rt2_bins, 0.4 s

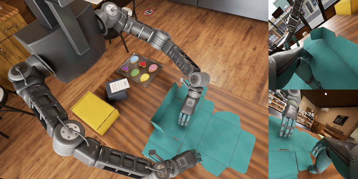R 713 -35 26, 12 35 -93, 50 79 36, 42, tips 12 18 125, 21 74 125, 4 74 125, -12 75 122. L 590 153 17, 2 0 -100, -17 99 -1, 96, tips 15 12 123, 21 -106 124, 4 -107 125, -13 -107 122. Base. Camera 698 -239 839, -45 36 -82, 77 63 -14

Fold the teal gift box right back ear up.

0 128 126 137 163 132 128 182 130 129 128 128 128 128 128 128 128 128 128 128 128 128 128 128 128 128 19 128 128 128 128 128 128 128 128 128 128 128 128 128 128 128
